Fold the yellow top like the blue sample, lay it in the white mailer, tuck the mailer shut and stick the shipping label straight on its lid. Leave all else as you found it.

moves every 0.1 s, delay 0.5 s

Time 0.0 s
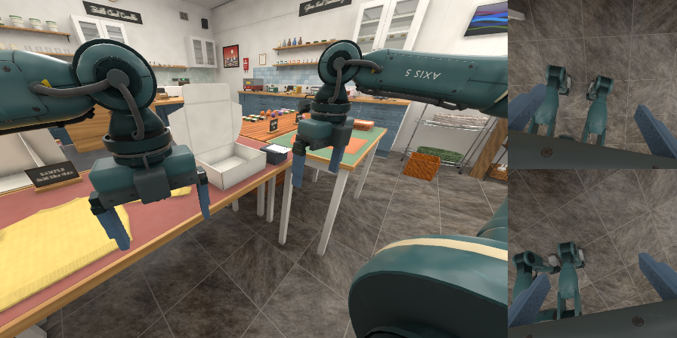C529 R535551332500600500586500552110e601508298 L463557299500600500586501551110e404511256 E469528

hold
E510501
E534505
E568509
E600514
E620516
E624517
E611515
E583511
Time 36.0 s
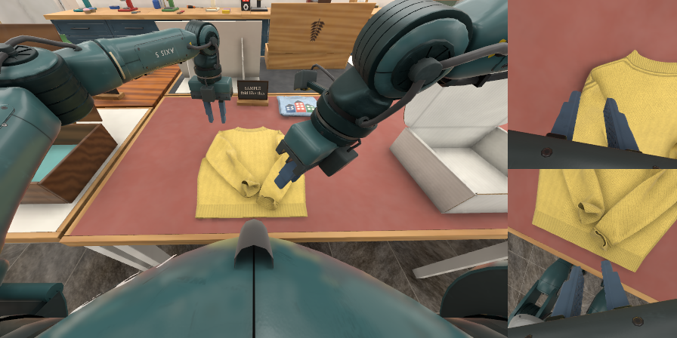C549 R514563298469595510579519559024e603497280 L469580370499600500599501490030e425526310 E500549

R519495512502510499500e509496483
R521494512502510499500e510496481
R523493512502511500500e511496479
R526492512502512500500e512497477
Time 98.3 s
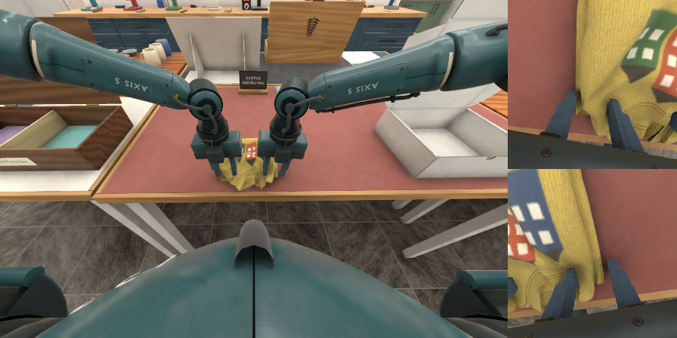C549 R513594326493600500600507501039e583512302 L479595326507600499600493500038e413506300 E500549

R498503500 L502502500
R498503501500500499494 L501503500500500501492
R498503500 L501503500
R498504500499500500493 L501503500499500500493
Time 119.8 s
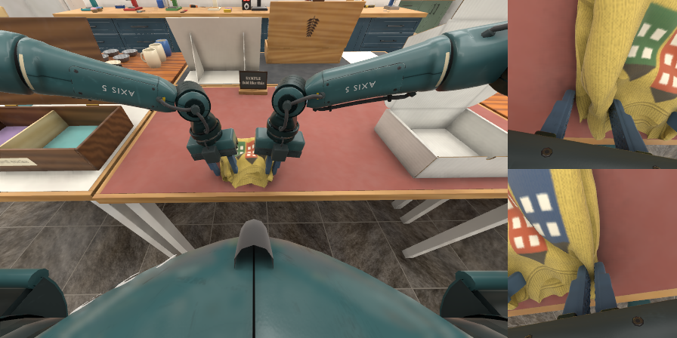C549 R510593327491600500600509501008e583513303 L479595327519598500598481501044e406511299 E500549

L503502500
L503502500500500499492
L504502500
L502501500500500500493
L502502500
L502503500500500500494
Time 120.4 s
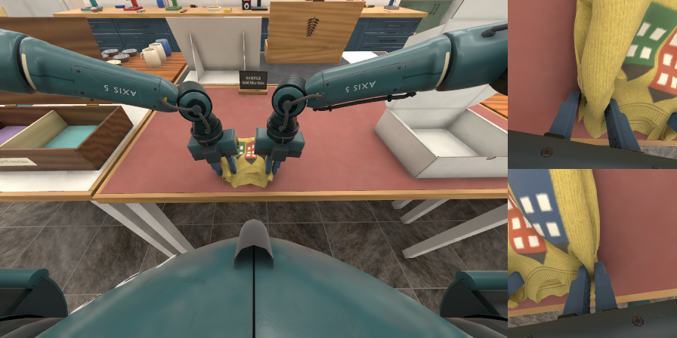C549 R510593327491600500600509501008e583513303 L479595327519598500598481501033e407511299 E500549

L502502500
L502503500500500501493
L502503500500500501493
L501503500500500501495
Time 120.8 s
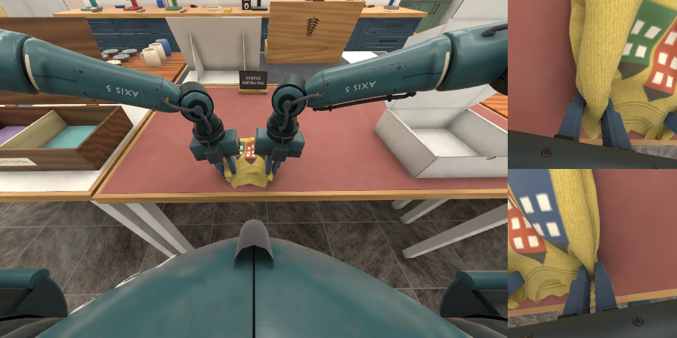C549 R510593327491600500600509501008e583513302 L481595327519598500598481501019e408511300 E500549

hold
hold
hold
hold
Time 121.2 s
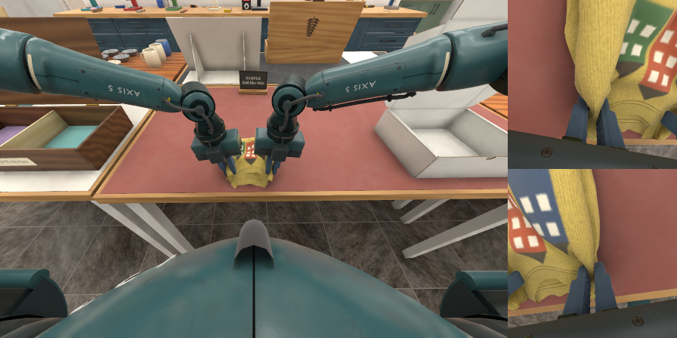C549 R510593327491600500600509501008e583513303 L482595327519598500598481500009e408511300 E500549

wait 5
R500498501 L500501501499500500500
R500496503499499500500 L500498502
R500492505498499501500 L500494503498500501500
R500490506498500501500 L500489504498500501500
R500486507498500501500 L500485506498500501500
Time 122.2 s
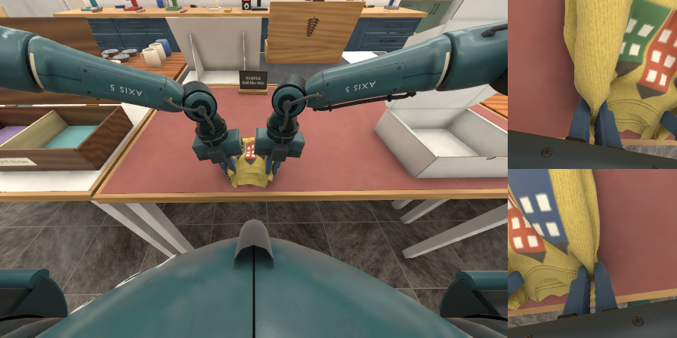C549 R510593327491600500600509501008e583513303 L482595327519598500598481500007e409511300 E500549

R500484508497500500500e497494499 L499482508497500502500
R500483509497500500500 L500481508497500502500
R499484510498500501500 L500481508497500501500
R499484510498500501500 L500481508497500501500
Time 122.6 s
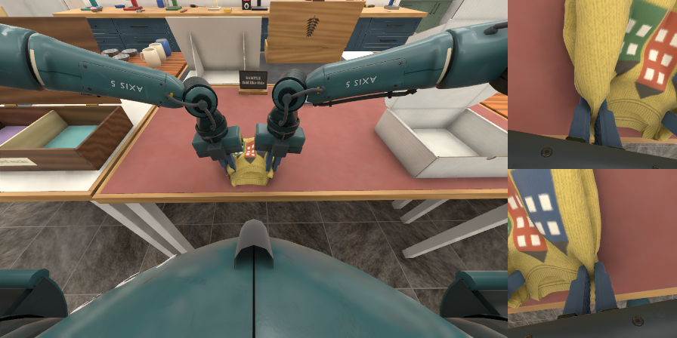C549 R510590328490599498600510501008e583512302 L482592328518598498598482501007e409510300 E500549

R500483510497500501500 L499482509497500501500
R500483510 L500483510
R500484510498500500500 L500483510498500500500
R500484510497500500500 L499483511497500500500
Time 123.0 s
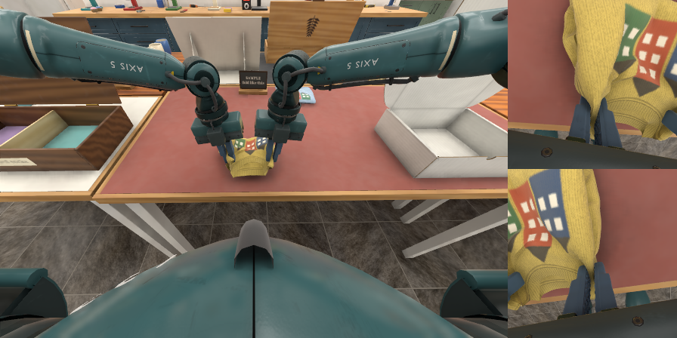C549 R510583332490599494599510501008e582511302 L482585332516599494599484501007e411509300 E500549

R500485509497500501500 L499484511497501500500
R500487508 L500486509498501501500e509495501
R500489507499499500500 L500488507498500501500
R500491506 L500491506
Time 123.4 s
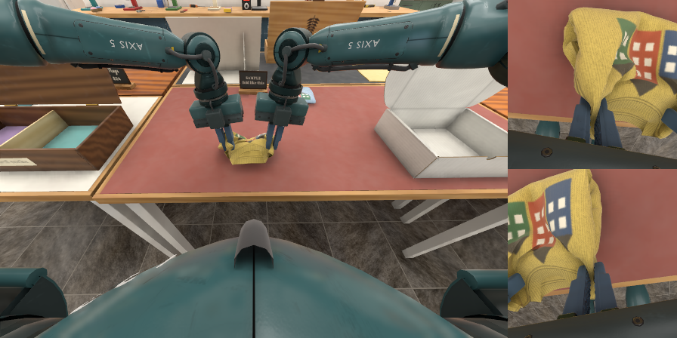C549 R510576337489599490599511500008e580510302 L482577336515598490599485502007e413508301 E500549

R499494504499500500500 L499495505
R499497502 L500497503
hold
hold
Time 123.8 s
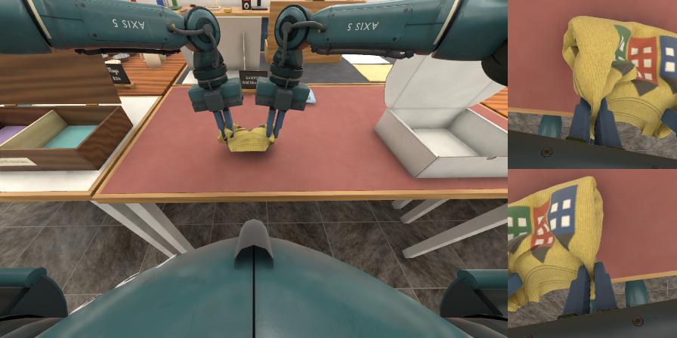C549 R510570340488598487599512500008e578509303 L481570340514598486599486502007e416506301 E500549

hold
hold
hold
hold
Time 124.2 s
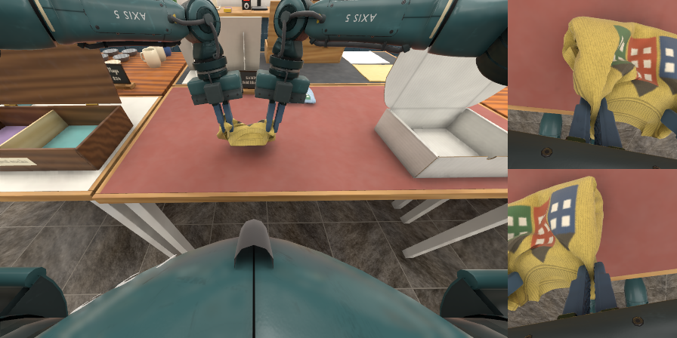C549 R510568341488598486599512500008e577509303 L481569342514598486599486502007e417506302 E500549

hold
R500496500 L500496500
R500492500501500500500 L500492500
R500487499502500500500e500490496 L500488499502500500500
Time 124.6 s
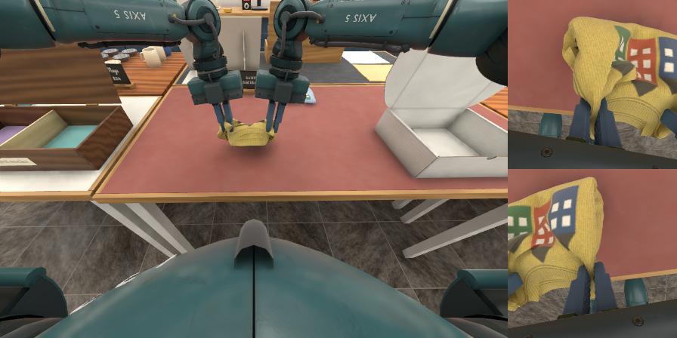C549 R510568341488598486599512500008e577509303 L481569342514598486599486502007e417506302 E500549

R501484499502501500500 L500484499503500500500
R501480499503501500500 L499479498503500500500
R500477498504500500500 L499476498503500500500
R500475497505500500500 L500474497504500500500
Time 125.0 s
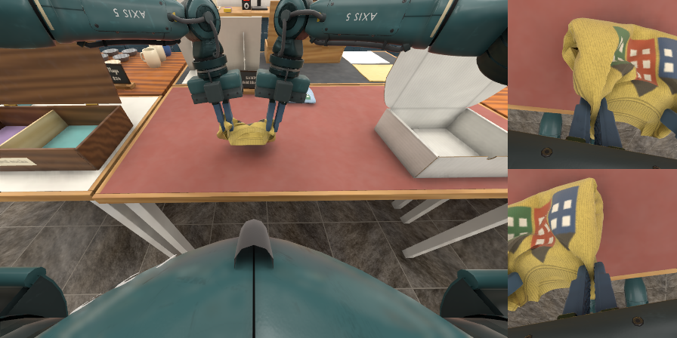C549 R510567341488598487599512500008e577509303 L481567342514598486599486502007e417506301 E500549

R500475496505500500500 L500474496505499500500e498484490
R500475495505500500500 L500475495505499500500e498484489
R500476494505501500500 L500476493505500500500
R501480493504501500500 L500479493504500500500
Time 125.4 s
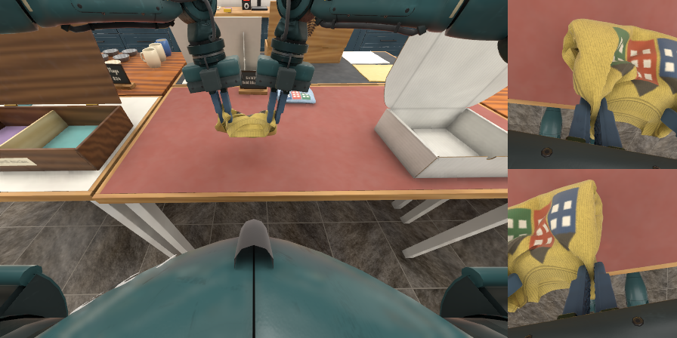C549 R510558341488599491599512500008e578504300 L481559341514599491599486501007e416502299 E500549

R500484493503500500500 L500483494504500501500
R500488495503500500500 L500487495503500500500
R500492496e502493494 L500491496502500500500
R500496498
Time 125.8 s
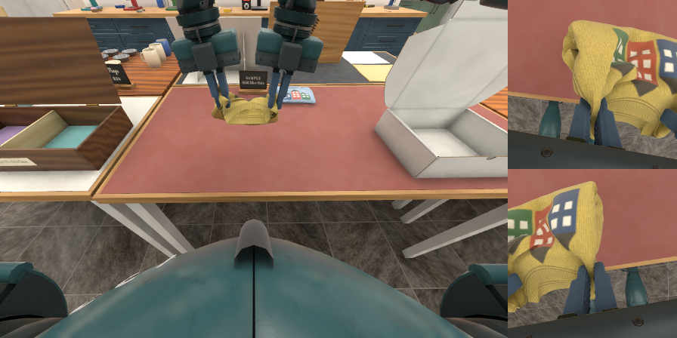C549 R510548339488599499599512500008e580498297 L481548339514599498599486501007e414495294 E500549

R500499500
hold
L499500500
hold
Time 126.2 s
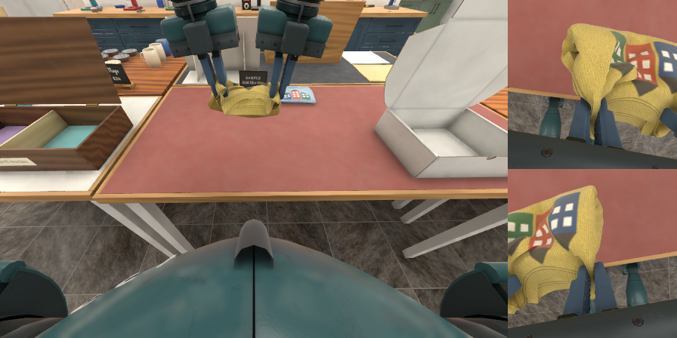C549 R510542336488599503599512500008e581495294 L481542337514599503599486500007e413493292 E500549

hold
hold
hold
hold
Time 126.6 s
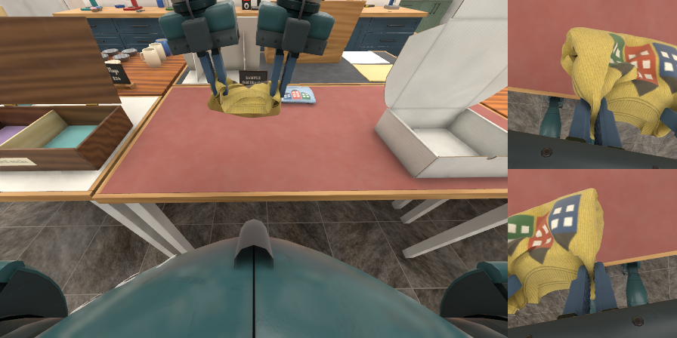C549 R510542336488599503599512500008e581495294 L481542337514599503599486500007e413492292 E500549

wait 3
B500499500
B500497500
B500495500
B500492500
B500490500
B500488500
B501486500
B501484500
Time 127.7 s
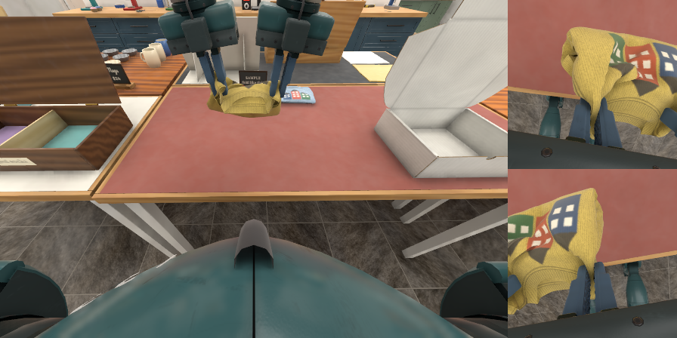C549 R510542336488599503599512500008e581495294 L481542337514599503599486500007e414492291 E500549

B500481500
B500479500
B501478499
B501476499
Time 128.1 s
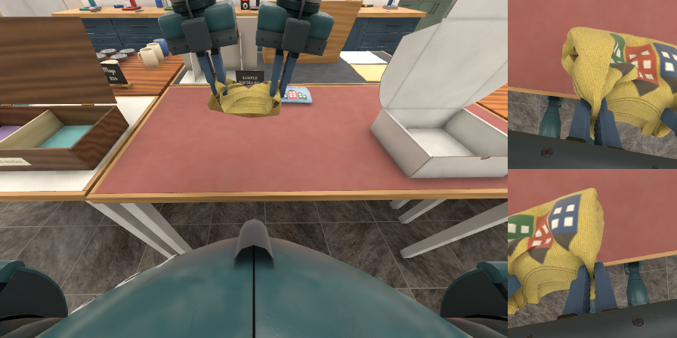C549 R510542336488599503599512500008e581495294 L481542337514599503599486500007e414492292 E500549

B500474500
B500472500
B501471500
B501469500
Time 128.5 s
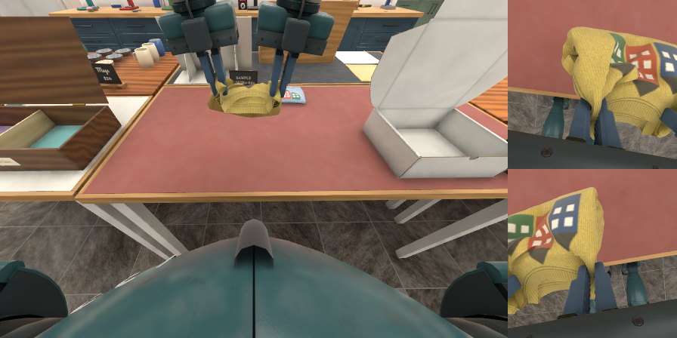C549 R510542336488599503599512500008e582495294 L481542337514599503599486500007e414492292 E500549

B501467500
B501466499
B501465499
B501464500
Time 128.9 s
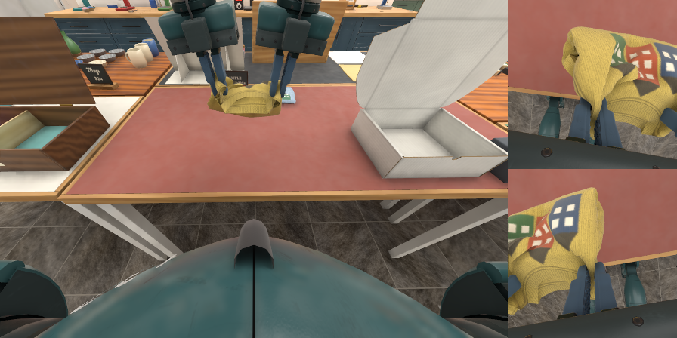C549 R510542336488599503599512500008e582495294 L481542337514599503599486500007e415492292 E500549

B501463500
B501462500
B500461500
B500461500
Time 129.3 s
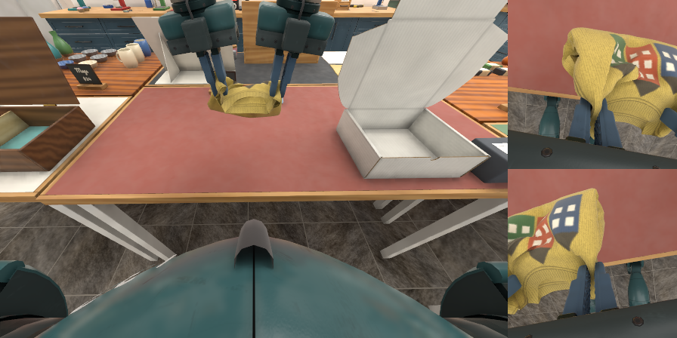C549 R510542336488599503599512500008e582495294 L481542337514599503599486500007e415492292 E500549

B501460499
L500500500 B501459499
B501459500
B501459500
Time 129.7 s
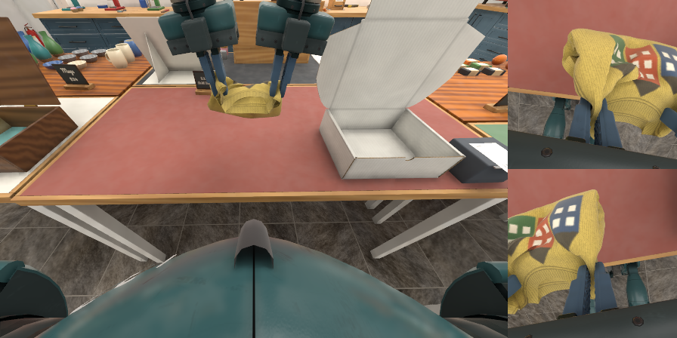C549 R510542336488599503599512500008e583495294 L481542337514599503599486500007e415492291 E500549

B501460500
B501460499
B501460499
B501460500
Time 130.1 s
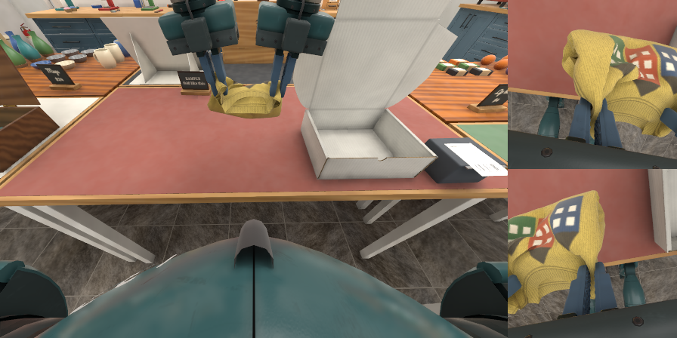C549 R510542336488599503599512500008e583495294 L481542337514599503599486500007e415492291 E500549

B501460500
B501461500
B501462499
B501463499
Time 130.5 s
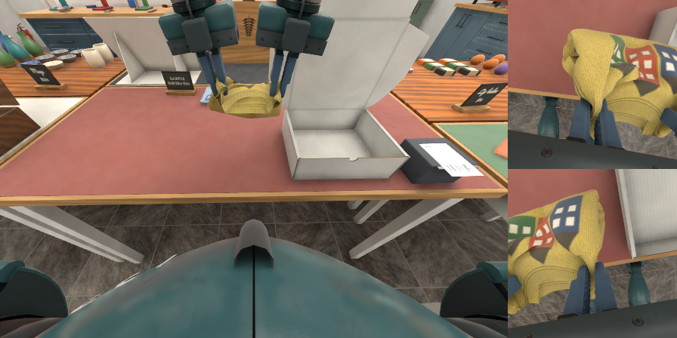C549 R510542336488599503599512500008e583495294 L481542337514599503599486500007e415492292 E500549

B501464500
B501465500
B500466500
B500468500
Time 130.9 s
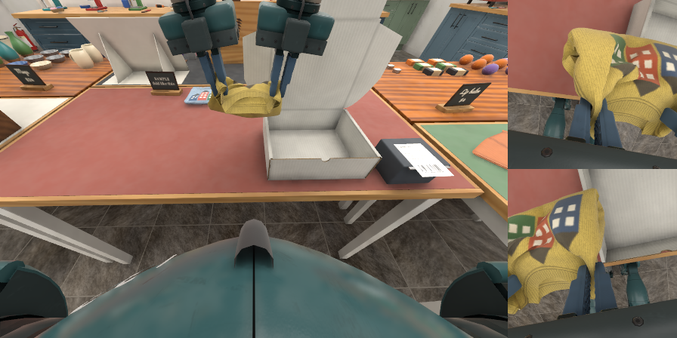C549 R510542336488599503599512500008e583495294 L481542337514599503599486500007e415492292 E500549

R500499500501500500500 B501470500
B501471499
R500500500 B501472499
B500474500
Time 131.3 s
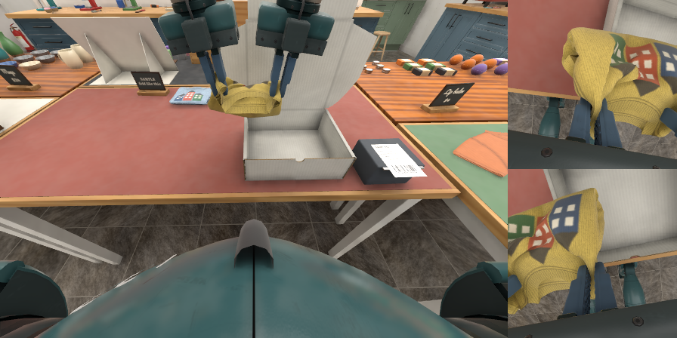C549 R510542336488599503599512500008e582495294 L481542337514599503599486500007e415492291 E500549

B500476500
B501478500
B501479500
B500481500
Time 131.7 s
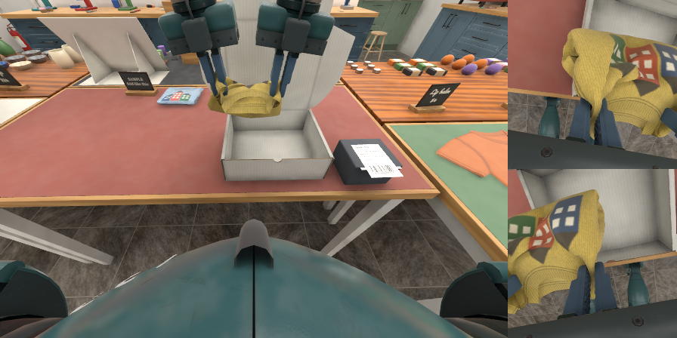C549 R510542336488599504599512501008e582494293 L481542337514599503599486500007e415492291 E500549

B500484500
B500487500
B501488500
B501490500
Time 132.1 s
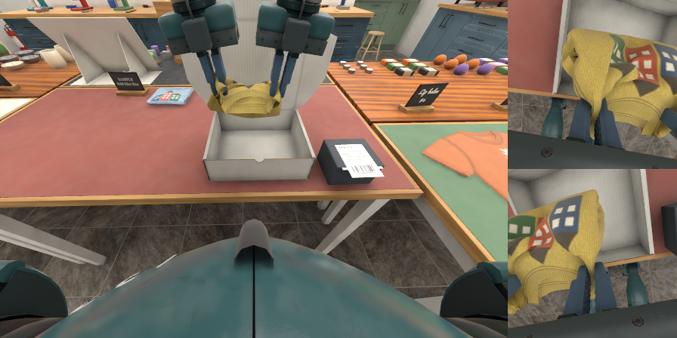C549 R510542336488599504599512501008e582494294 L481542337514599503599486500007e414492292 E500549

B500493500
B500495500
hold
hold
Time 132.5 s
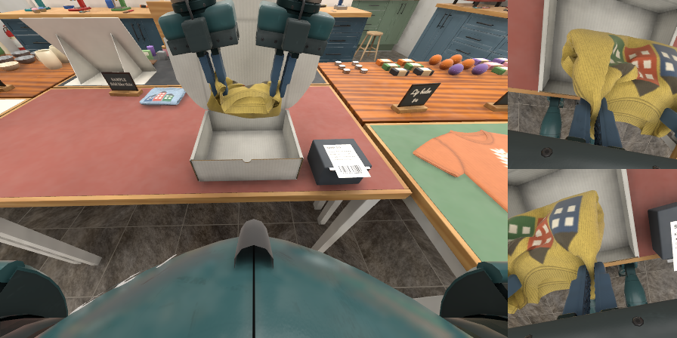C549 R510542336488599504599512501008e582494294 L481542337514599503599486500007e414492292 E500549

hold
hold
hold
hold
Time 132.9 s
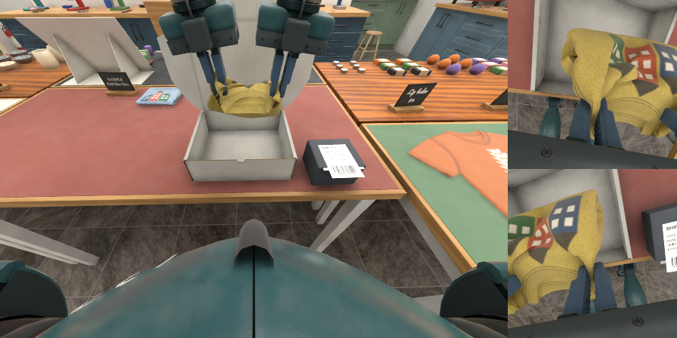C549 R510542336488599504599512501008e581494294 L481542337514599503599486500007e413492292 E500549

R499502502 L499502502
R497504505 L497504505
R496507508501500499500 L496507508501499501500
R495509510 L495510510502499501500
R494513511502499499500 L494513511502500501500
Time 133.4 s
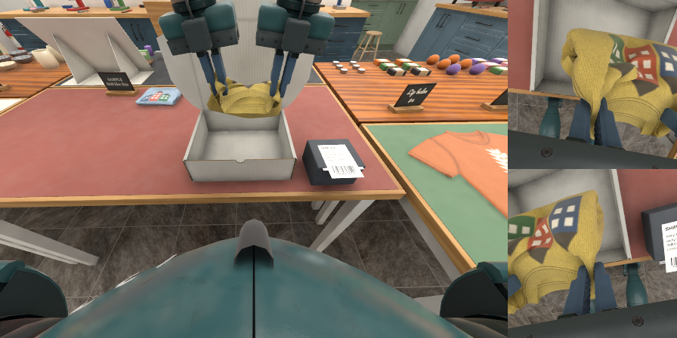C549 R510542336488599504599512501008e581494294 L481542337514599503599486500007e413492291 E500549

R494516513 L493516513502500501500
R494518513502500500500 L494518513502499501500
R496519512 L496519511502499501500
R497520510502500500500 L497520509503500501500
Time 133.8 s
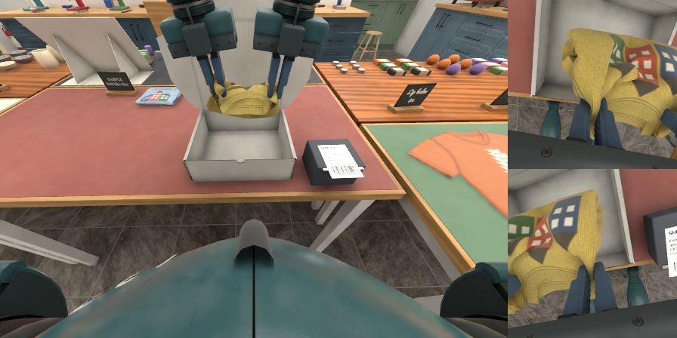C549 R509545339489599504599511501008e578496295 L480545340513599504599487501007e413494293 E500549

R497520509502500500500 L498520509
R497521508502500500500 L498521508502500501500e501505504
R499521507502500500500 L499521507502499501500e502504503
R500522505 L499521505e501506504
